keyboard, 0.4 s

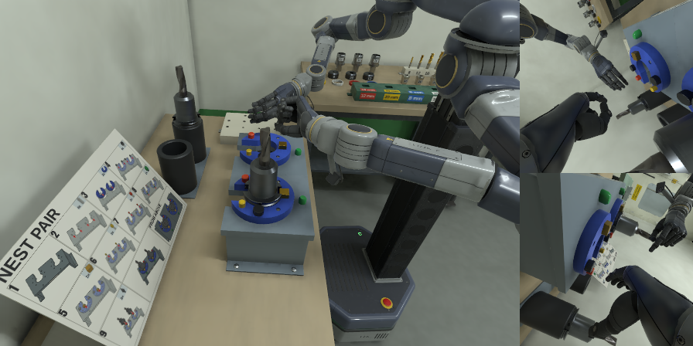R -3 441 838, -95 30 4, -5 -2 -100, 90, tips 15 -6 124, 21 99 125, 4 100 125, -13 100 122, -28 99 105. L 27 346 609, -94 18 30, -31 0 -95, 0, tips 33 -78 94, 28 -110 121, 5 -41 64, -10 -38 59, -22 -37 55. Base. Camera 656, 2 64 77, 100 -3 0

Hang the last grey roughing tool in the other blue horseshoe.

R> w1 L> w1 B 34 -88 1.7
